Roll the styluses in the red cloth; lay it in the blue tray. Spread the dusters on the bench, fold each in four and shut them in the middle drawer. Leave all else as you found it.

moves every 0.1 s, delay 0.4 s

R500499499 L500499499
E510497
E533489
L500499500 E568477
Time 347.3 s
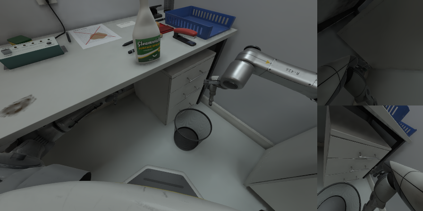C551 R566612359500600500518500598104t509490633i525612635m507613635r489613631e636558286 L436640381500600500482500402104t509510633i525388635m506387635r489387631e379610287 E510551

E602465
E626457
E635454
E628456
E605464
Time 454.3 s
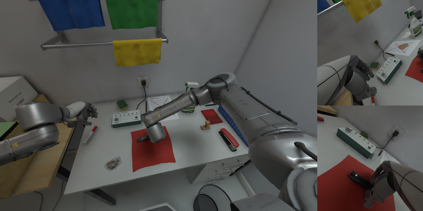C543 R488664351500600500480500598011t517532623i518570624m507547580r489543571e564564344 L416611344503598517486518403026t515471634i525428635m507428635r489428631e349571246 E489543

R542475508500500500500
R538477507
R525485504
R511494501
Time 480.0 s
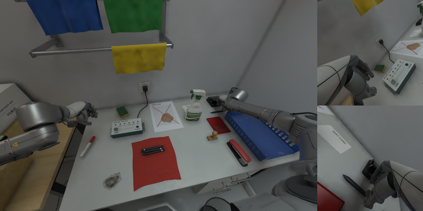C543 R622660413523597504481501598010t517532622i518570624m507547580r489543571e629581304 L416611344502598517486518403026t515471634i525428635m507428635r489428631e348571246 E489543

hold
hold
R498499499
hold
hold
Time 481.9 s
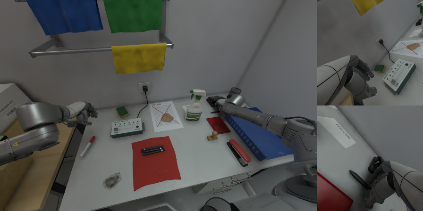C543 R622668412524597504481500598010t517532622i518570624m507547580r489543571e626587304 L416611344502598517486518403026t515471634i525428635m507428635r489428631e348572246 E489543

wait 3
R500500499
Ri500501501
hold
Ri499501501
hold
Rt500501501i500499501
Rt501504500i501496500
Rt501505500i501495500
R500500498t501505500
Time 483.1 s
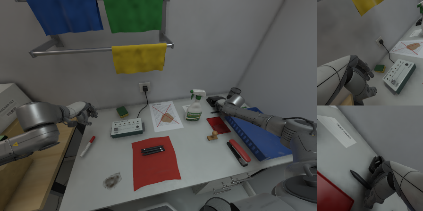C543 R622668413524597505481500598010t517532622i518569623m507547580r489543571e626587304 L416611344503598517486518403026t515471634i525428635m507428635r489428631e348572247 E489543

Rt501505500i500496500
Rt501505500i500496500
Rt501505500i500496500
Rt500502499i500499499
Rt500504498i501496498m500500497r500500497
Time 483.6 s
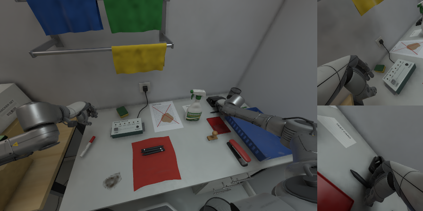C543 R622668413524597505481500598004t517536622i519565623m507547580r489543571e626587304 L416611344503598517486518403026t515471634i525428635m507428635r489428631e348572246 E489543

Rt500504498
R500500499i501495499m500500496r500500497
Rt500504499m500500497r500500497
Rt500504499m500500497r500500497
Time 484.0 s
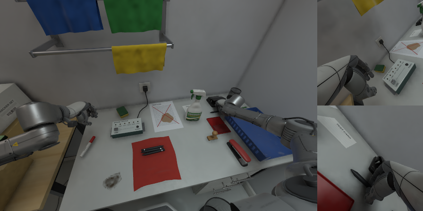C543 R622668413524597505481500598000t518539623i519564624m507547580r489543571e626587304 L416611344503598517486518403026t515471634i525428635m507428635r489428631e348572247 E489543

Rt500504499m500500497r500500497
Rm500500497r500501497
hold
Rm500500497r500501498
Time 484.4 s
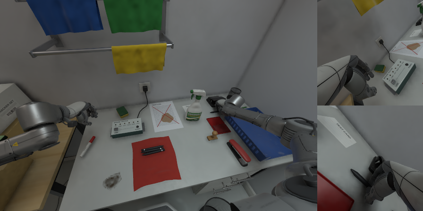C543 R622668413524597505481500598000t518539622i519563623m507547576r489544568e626587304 L416611344503598517486518403026t515471634i525428635m507428635r489428631e348572247 E489543

hold
Rm500501498r500501498
hold
hold
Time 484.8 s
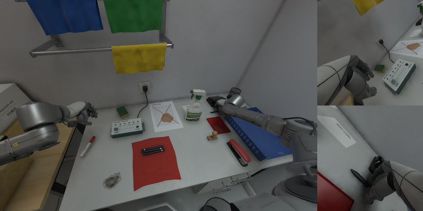C543 R622668413524597505481500598000t518539622i519563623m507547572r489544564e626587304 L416611344503598517486518403026t515471634i525428635m507428635r489428631e348572247 E489543

R499497498
R499493498
R499490499
R498488499i500497498
R497488499t500503499i500498499m500500501r500500502
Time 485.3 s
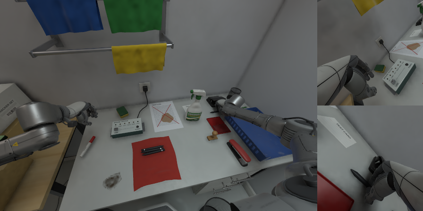C543 R622668413524597505481500598000t518539622i519563623m507548570r489546561e626587304 L416611344503598517486518403026t515471634i525428635m507428635r489428631e348572247 E489543

R498488499m500500502
R498488499m500500503r500499503
R499489499
R499493499
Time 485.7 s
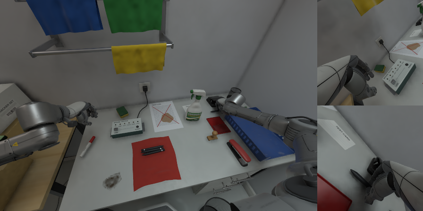C543 R621665412524597505481500598000t518539622i519563623m507548570r489546561e627585303 L416611344502598517486518403026t515471634i525428635m507428635r489428631e348571246 E489543

hold
hold
hold
R499484498
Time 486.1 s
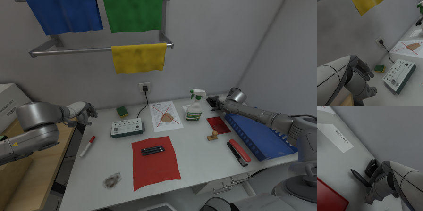C543 R621661412524597505481500598000t518539622i519564624m507548573r489545565e628583303 L416611344502598517486518403026t515471634i525428635m507428635r489428631e348571246 E489543

R498469497
R498460496
R497463493
R498472479t500503499i501496498
R499482463t500504499
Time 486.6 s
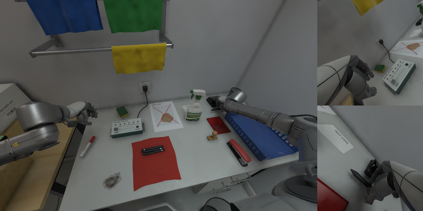C543 R621659412523597504481500598000t518539622i519564624m507548573r489545565e629582302 L416611344502598517486518403026t515471634i525428635m507428635r489428631e348571246 E489543

R501489452t500504499i501495498m500500499r500501499
R501489451t500505498m500500498r500501498e521474469
R501490450499500500500t500505498e519469468
R498490452t500505498m500500498
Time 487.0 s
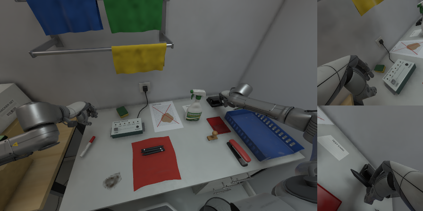C543 R620645409524597505481500598000t518539622i519564624m507548573r489545565e635573298 L416611344503598517486518403026t515471634i525428635m507428635r489428631e348571246 E489543

R489493457t500505499r500500499
R479496462
R474498465
R473498466
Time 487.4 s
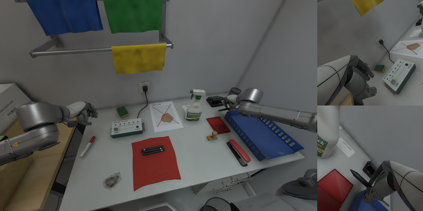C543 R620641390524597505481499598000t518539622i519563623m507548571r489546563e644562285 L416611344502598517486518403026t515471634i525428635m507428635r489428631e348572247 E489543

R473497466
R472498468
R467499475
R462501482
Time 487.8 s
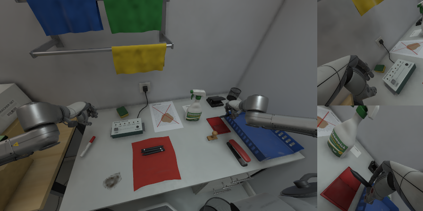C543 R613639374524597505481500598000t518540623i519563623m507548570r489546562e648555276 L416611344503598517486518403026t515471634i525428635m507428635r489428631e348572247 E489543

R459502487
R458502488
R458501487
R458501487e489532517
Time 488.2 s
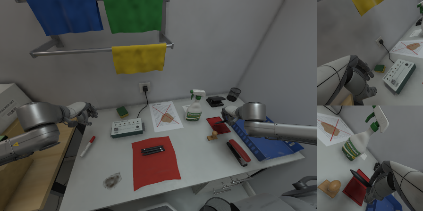C543 R602638362524597505481500598000t518540623i519563623m507548570r489545562e649554273 L416611344502598517486518403026t515471634i525428635m507428635r489428631e348572247 E489543

R459502488
R459502488
R458502488
R458501487
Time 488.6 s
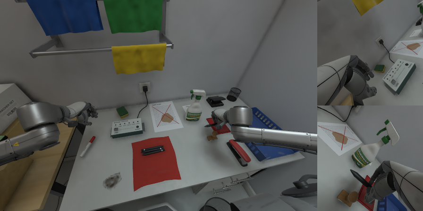C543 R585639357524597505481500598000t518540623i519563623m507548570r489545562e647567277 L416611344502598517486518403026t515471634i525428635m507428635r489428631e348572247 E489543

R458501487500499500500
R459502488e472533523
R459502488e469532524
R459502488e466531523
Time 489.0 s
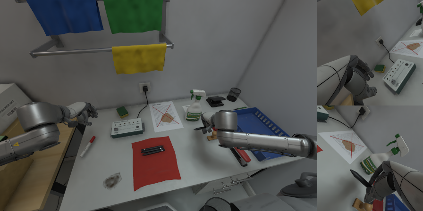C543 R568640352524597505481500598000t518540623i519563623m507548570r489545562e640581285 L416612344502598517486518403026t515471634i525428635m507428635r489428631e348572247 E489543

R459501488e463530522
R459502487e461529520
R458507488e459528519
R458511489
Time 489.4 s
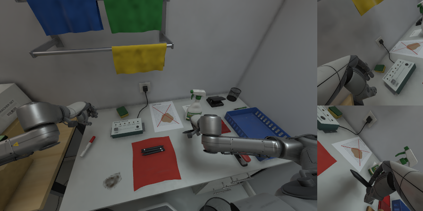C543 R551641348524597505480500598000t518540623i519563623m507548570r489546562e629595294 L416611344502598517486518403026t515471634i525428635m507428635r489428631e348572247 E489543

R458514489
R458514489500499500500
R458514489
R458514489e458517508
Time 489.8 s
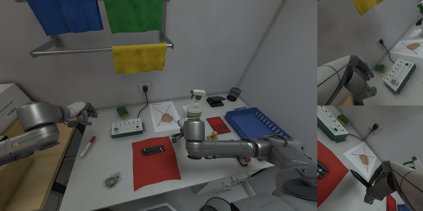C543 R534642343524597505480500598000t518540623i519563623m507548570r489546562e614607301 L416611344502598517486518403026t515471634i525428635m507428635r489428631e349572247 E489543

R458514489500499501500e459515507
R458514489e459514505
R458513490e459513503
R461513490e462510501
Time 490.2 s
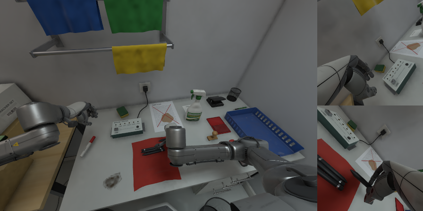C543 R517649339524597505479500598000t518540623i519563623m507548570r489546562e596618305 L416611344502598517486518403026t515471634i525428635m507428635r489428631e349572247 E489543

R475513493
R492513496
R501513499
R502513499t500503499i500497499
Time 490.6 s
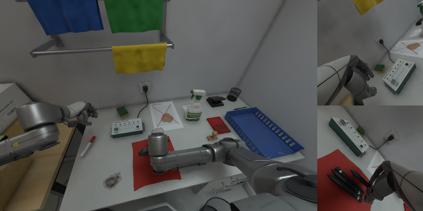C543 R500654335524597505479500598000t518540623i519563623m507548570r489546562e579624308 L416611344503598517486518403026t515471634i525428635m507428635r489428631e349572247 E489543

R501514499t500503499m500500502r500500501
R501513499t500503499r500499502
R501508499t500503499m500500503
Rt500503499r500500502
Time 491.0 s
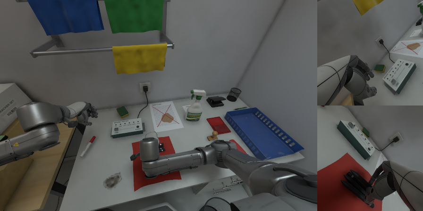C543 R493660333524597505479500598000t518540623i519563623m507548570r489546562e574626306 L416612344503598517486518403026t515471634i525428635m507428635r489428631e349572247 E489543

hold
hold
Rt500503499
Rt500502499i500498499
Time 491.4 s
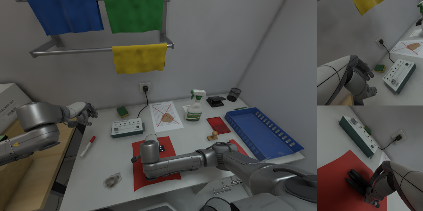C543 R493665333524597505479500598000t518539623i519563624m507548572r489545564e574627305 L416612344503598517486518403026t515471634i525428635m507428635r489428631e349572247 E489543

Rt500501500i500499500
Rt500499500i500501500
hold
Rt500499500i500501500
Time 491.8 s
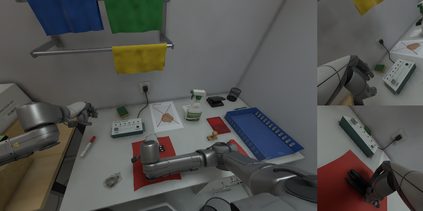C543 R493665333524597505479500598000t518539623i519563624m507548573r489545565e574627305 L416612344503598517486518403026t515471634i525428635m507428635r489428631e349572247 E489543

Rt500499500i500502500
Rt499495500i499506500
Rt499493499i499508500m500500502r500499503
Rt499495499i499505500m500499505r500499504
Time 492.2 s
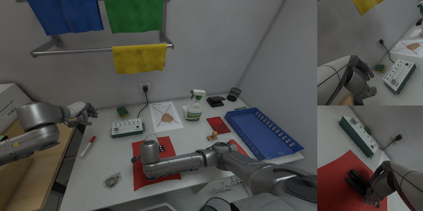C543 R493665333524597505479500598002t518538623i519564624m507548573r489545565e574627305 L416612344503598517486518403026t515471634i525428635m507428635r489428631e349572247 E489543

Ri500500501m500499506r500499505
R501491500i500498500
R502478502
R510472509500498503500e513489511
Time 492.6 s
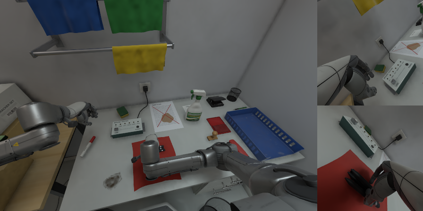C543 R493665333524597505479500598009t517534623i518570624m507548574r489545566e574627305 L416612344503598517486518403026t515471634i525428635m507428635r489428631e349572247 E489543

R524477519499495510500m499500501r500500501e543481507
R536482528498492515500
R542484531497491517500
R534486524498493514500
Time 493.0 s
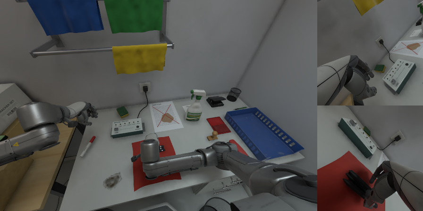C543 R493662333523597505479500598010t517532622i518570624m507547579r489544571e574627305 L416612344503598517486518403026t515471634i525428635m507428635r489428631e349572247 E489543

R517492512499496508500
hold
hold
hold
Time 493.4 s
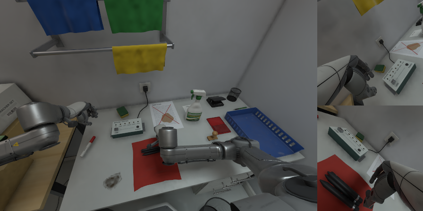C543 R504654343507600504469498595010t517532622i518570624m506546580r489544571e596618306 L416611344503598517486518403026t515471634i525428635m507428635r489428631e349572247 E489543

hold
hold
R503500499
hold
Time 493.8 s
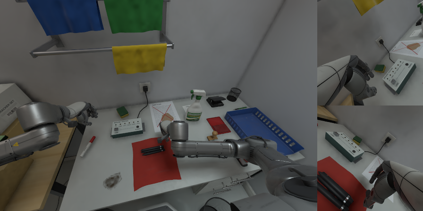C543 R508652347500600503466497594010t517532622i518570624m506546580r489544571e604614304 L416612344503598517486518403026t515471634i525428635m507428635r489428631e349572247 E489543

hold
hold
Rt500499501i500501502m500501501
Rt498493507i499511508m500501512r500498505
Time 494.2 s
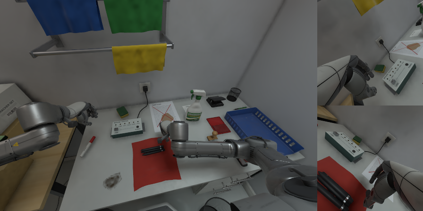C543 R508652346500600503466497594010t517532622i518570624m506546580r489544571e604614304 L416611344503598517486518403026t515471634i525428635m507428635r489428631e349572247 E489543

Rt495478512i502525512m499510533r499500526
Rt493466510i506535508m498540549r498529553
Rt494468504i507528503m500563541r498559553
Ri505512500m501553520r500561530
Ri502505499r501543506
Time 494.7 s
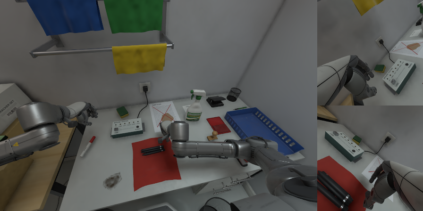C543 R508652346500600503466497594018t515527627i517578630m506546588r489542575e604614304 L416612344503598517486518403026t515471634i525428635m507428635r489428631e349572247 E489543

Rt500496499m501509499
Rr501509499
Rt501504500i500495500m500496500r500494500 L508504498499499500500t499504500i500496500m500496500r500496500
R502499499t501508500i500491500m500491500r500489500 L521512497498497500500
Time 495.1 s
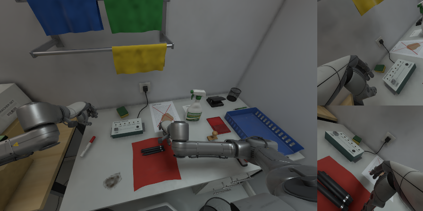C543 R508652346500600503466497594100t509492634i524609636m506607636r488600633e604614304 L416612344503598517486518403026t515471634i525428635m507428635r489428631e349572247 E489543

R503500500t502511500i500489500m500488500r500489500 L532518496497496500500
R504500501t502510500i500490500m500489500r500491500 L536520496496495501500t500501500
Rt502510500i500490500m500489500r500491500 L536520495496495501500
R503499500t502510500i500490500m500489500r500489500 L536521495496496501500
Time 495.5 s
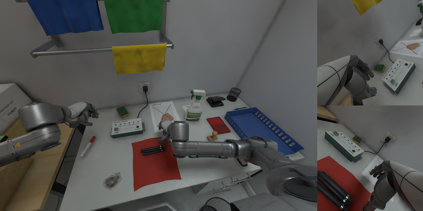C543 R509652347500600503466497594099t509493634i524608635m506609635r489608632e604614304 L418613344503599517487517402030t515473634i525426635m507426635r489426631e349573247 E489543

Rt502511500i500490500m500489500r500489500 L535521495496496500500
R503499500t502511500i500489500m500489500r500489500 L535521495496495500500
Rt502511500i500489500m500489500r500489500 L536521495496495501500e528524527
R503499500t502510500i500490500m500490500r500495500 L535521495496496501500
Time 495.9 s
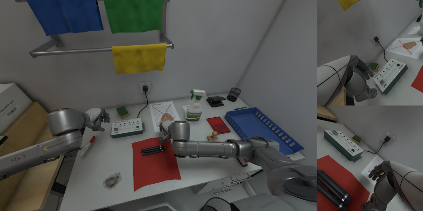C543 R509652347500600503466497594072t511506634i524594635m506594635r489595632e605614303 L431621342501599512494512401034t514475634i525424635m507424635r489424631e356585258 E489543

R502500500t501508501i500496500m500495500r500495500 L530520496497497500500
R502502500t500502500i500497500m500497500r500496500 L522519497498498500500
R501504500t500502500 L515518497
R500504499i500498500m500498500 L513518497500499500500
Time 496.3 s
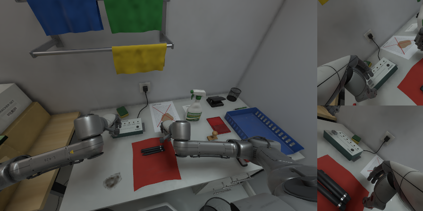C543 R510652347500600503466497594044t514520634i524581635m506580635r489581632e606613303 L446630340500600506500506400034t514475634i525424635m507424635r489424631e367597268 E489543

R500504499t500500501i501500500m500499500 L513519498
R500505499t500501500i500499500 L513519498500499500500
R501505500m500501500 L513518498
R501504499 L513518498501499500500e511511501
